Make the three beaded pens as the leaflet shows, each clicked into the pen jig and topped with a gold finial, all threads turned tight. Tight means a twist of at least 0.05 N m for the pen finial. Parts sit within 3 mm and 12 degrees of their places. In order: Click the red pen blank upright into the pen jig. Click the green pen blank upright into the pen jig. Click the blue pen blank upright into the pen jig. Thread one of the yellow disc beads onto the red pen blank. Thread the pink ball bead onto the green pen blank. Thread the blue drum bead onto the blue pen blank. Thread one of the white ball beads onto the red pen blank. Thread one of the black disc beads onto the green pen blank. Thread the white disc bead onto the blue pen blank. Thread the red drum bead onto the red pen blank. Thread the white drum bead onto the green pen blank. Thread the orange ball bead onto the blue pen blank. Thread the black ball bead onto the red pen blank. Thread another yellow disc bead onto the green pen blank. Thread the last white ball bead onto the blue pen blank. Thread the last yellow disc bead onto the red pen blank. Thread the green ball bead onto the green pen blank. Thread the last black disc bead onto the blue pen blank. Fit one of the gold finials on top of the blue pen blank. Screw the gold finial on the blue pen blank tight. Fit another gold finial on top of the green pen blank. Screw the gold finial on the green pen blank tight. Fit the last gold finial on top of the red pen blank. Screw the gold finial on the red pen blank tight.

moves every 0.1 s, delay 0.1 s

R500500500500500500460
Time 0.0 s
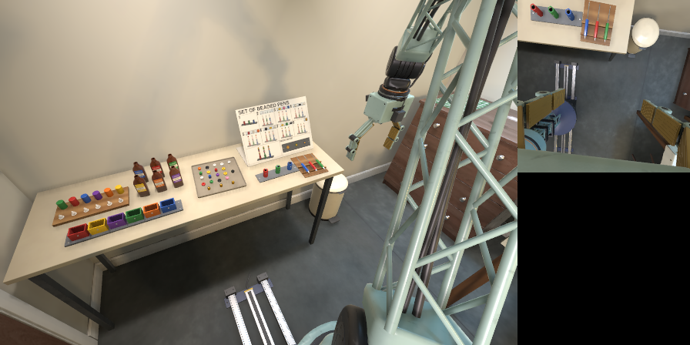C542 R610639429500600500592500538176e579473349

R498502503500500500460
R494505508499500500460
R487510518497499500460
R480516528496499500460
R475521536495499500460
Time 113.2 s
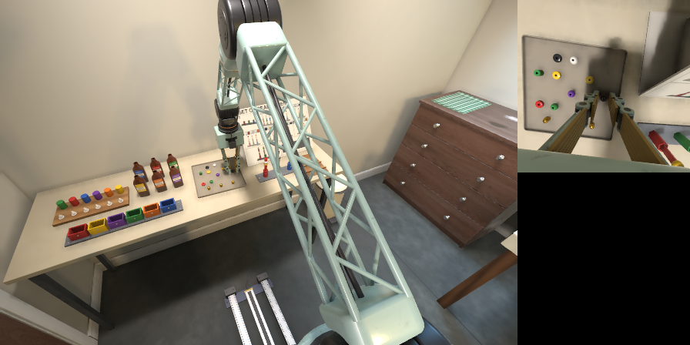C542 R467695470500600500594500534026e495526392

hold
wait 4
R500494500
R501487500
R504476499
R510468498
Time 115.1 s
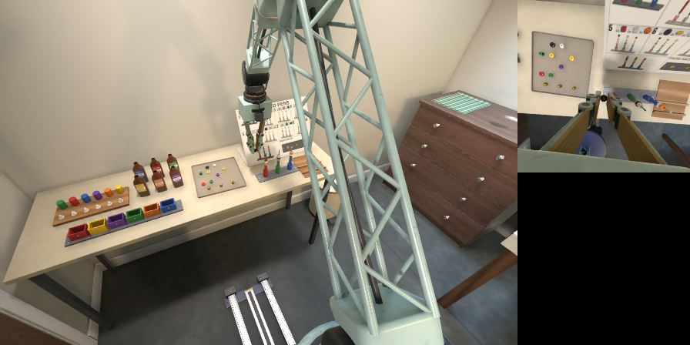C542 R498656464499600501594500534017e518495376

R522498496
R514499498
R506500499
hold
hold
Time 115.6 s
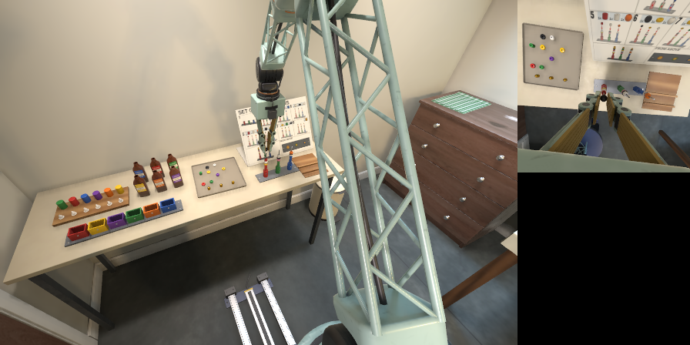C542 R509654462500600500594500534017e524492375

R500500500
hold
R500504500
R500508500
R500511500
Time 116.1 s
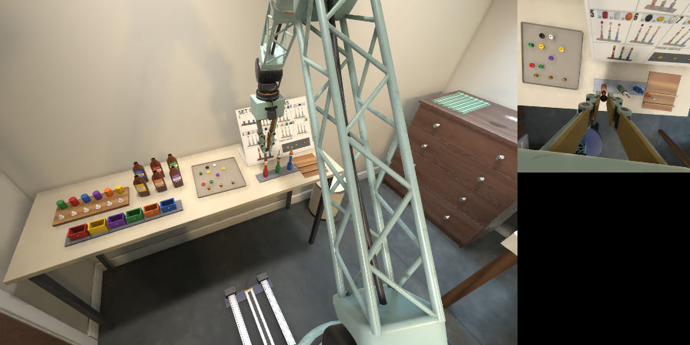C542 R509655462500600500594500534017e524492375

R500511499
R500514500
R500518500
R500516500
R500511500501500500510
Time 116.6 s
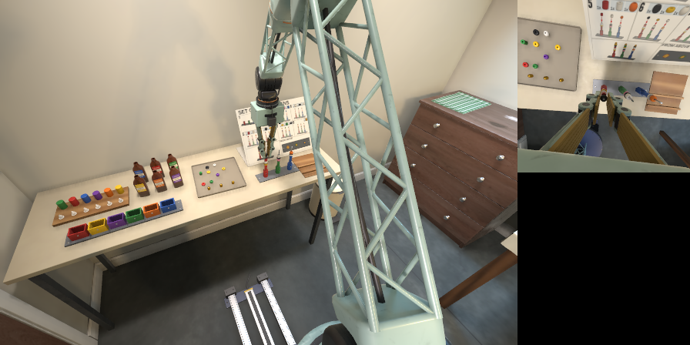C542 R509663462500600499594500534017e523496378

R500503500501500500509
R500501500
hold
hold
hold
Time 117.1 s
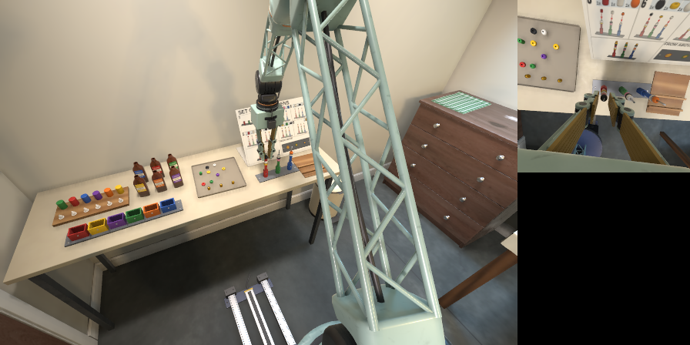C542 R509665462500600500594500534026e523497379

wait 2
R500493500
R500486500
R498477501
R493474502
R482481504
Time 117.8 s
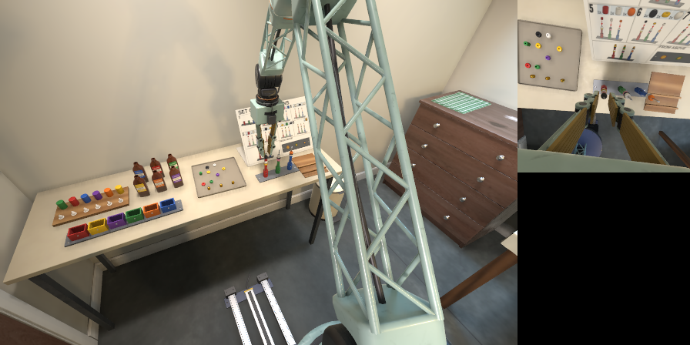C542 R508658462500600501594500534026e523494376

R470493508499500500503
R460509510499500500503
R454520512
R453528512
R455532512
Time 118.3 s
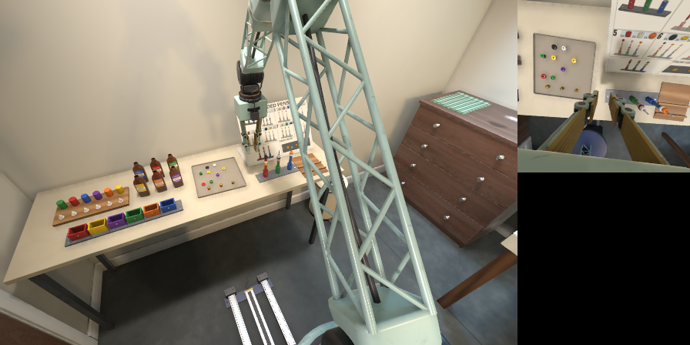C542 R490659467501600499594500534029e514498378

R456534511
R456535511
R456535510
R458533510
R463529509
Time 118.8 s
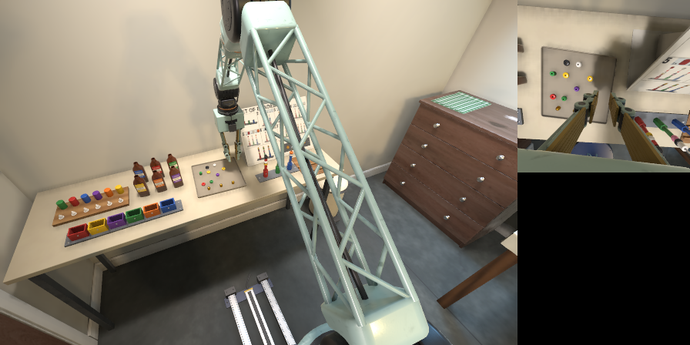C542 R466677473501600498594499534029e498516387

R470524508
R479517506
R487511504
hold
hold
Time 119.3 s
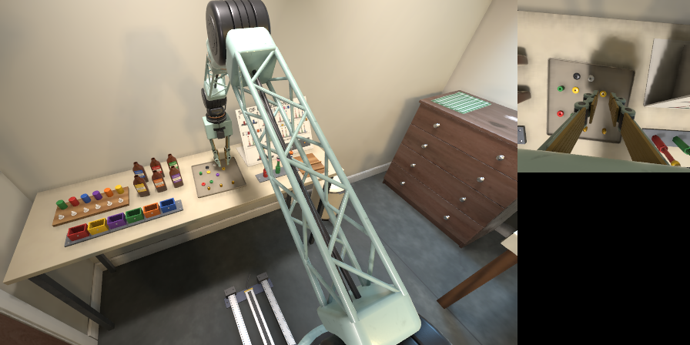C542 R454687476501600499594499534029e489529391

hold
hold
R500505500
R499510500
R499516500
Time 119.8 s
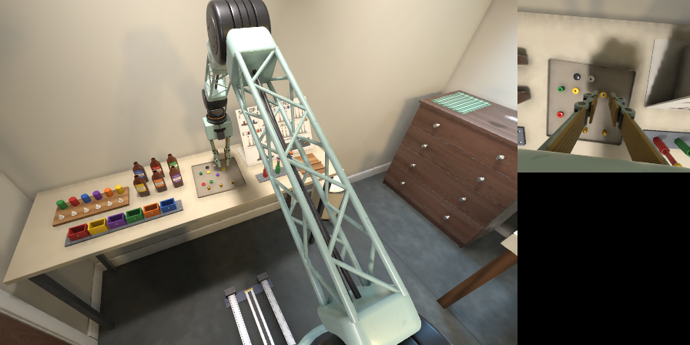C542 R454688476500600500594500534029e489528391

R500518500
R500514500
R500509500
R500504500
R500502500
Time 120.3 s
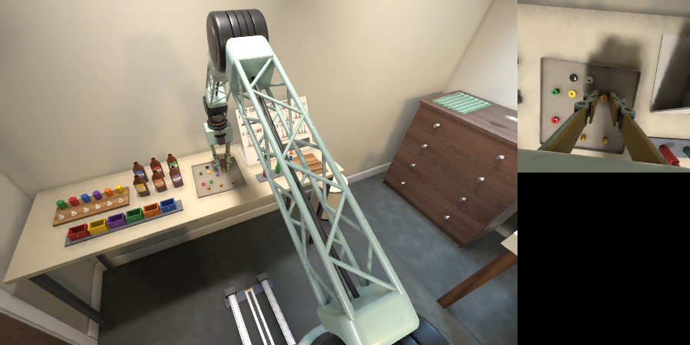C542 R454695476500600500594500534029e488533393

hold
R500500500500500500486
hold
hold
hold
hold
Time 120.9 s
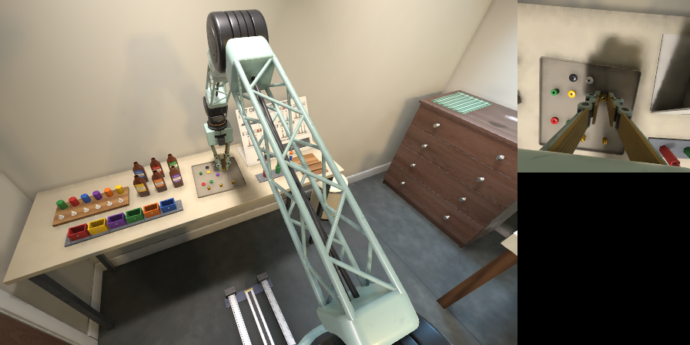C542 R454695476500600500594500534019e488533394

hold
R500494500
R501487500
R506476499
R513469498
R526465497
R537468497
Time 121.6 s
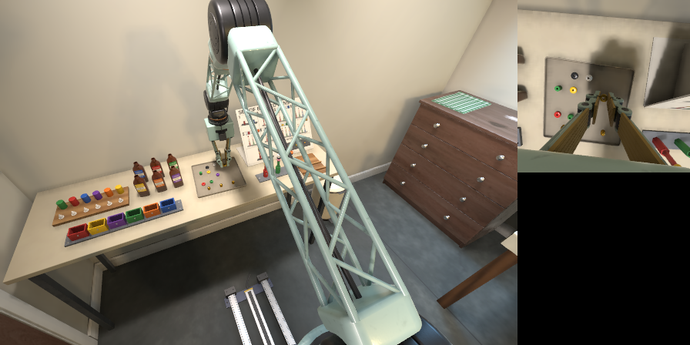C542 R456686476500600501594500534019e491526391

R543471497
R543470496
R544470496
R544470496
R545471496
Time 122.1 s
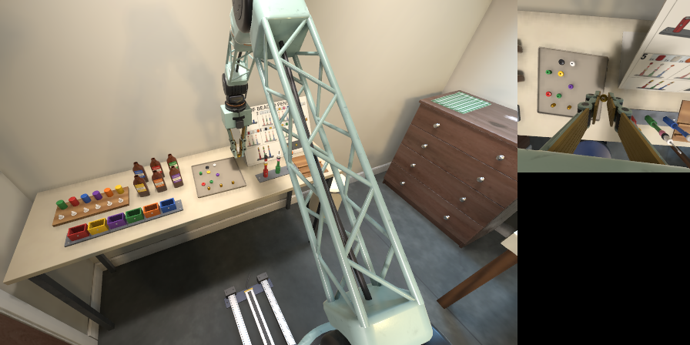C542 R478669474499600501594501534019e505510385

R545471496
R547476496
R549482496
R551489497
R550494496
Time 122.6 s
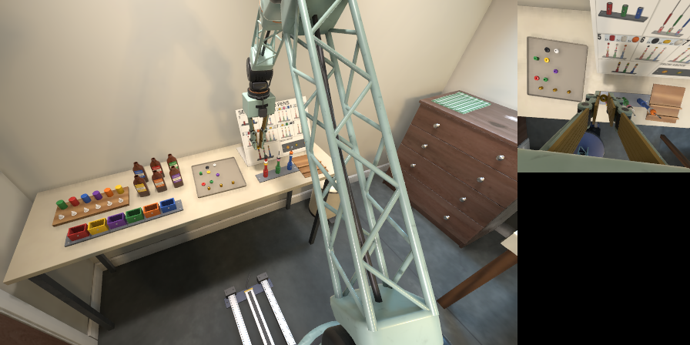C542 R502656471499600501594501534019e521498379

R544499496
R536500497
R524500498
R515500499
R507500499
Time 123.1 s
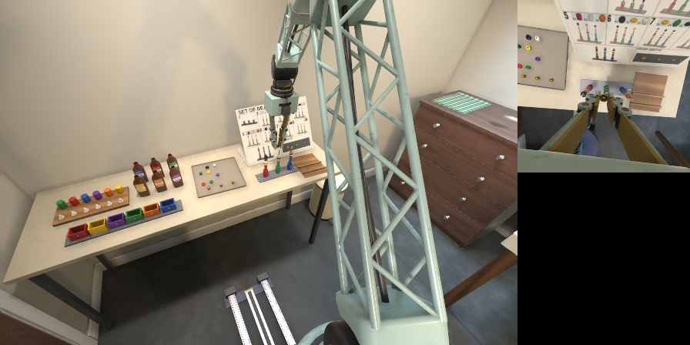C542 R523654469499600500594501534019e533495378

hold
hold
hold
R499504500
R500508500
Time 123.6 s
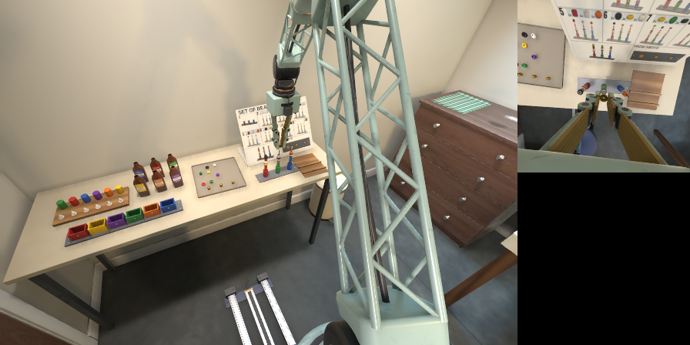C542 R525654469500600500594500534019e533495378

R500511500
R500512500
R500515500
R500517500501500500500
R500515500
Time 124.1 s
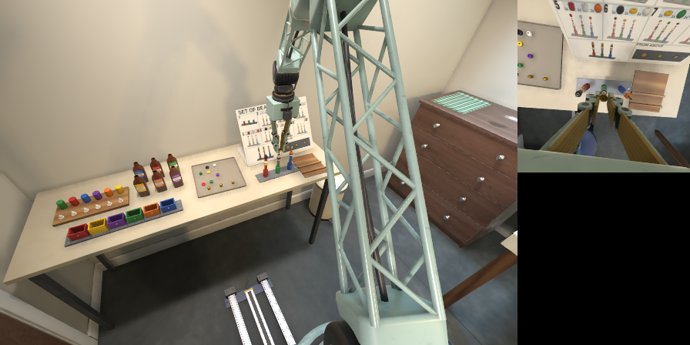C542 R525660469500600499594500534019e533498381

R500511500500500500510
R500505500500500500509
hold
hold
hold
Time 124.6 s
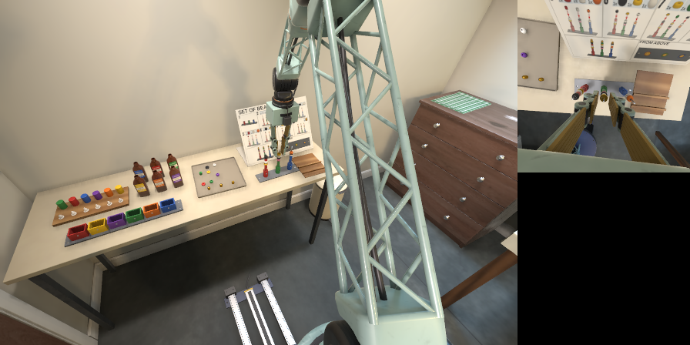C542 R525665469500600500594500534028e533500383

hold
R500493500
R500486500
R497476500
R493474501
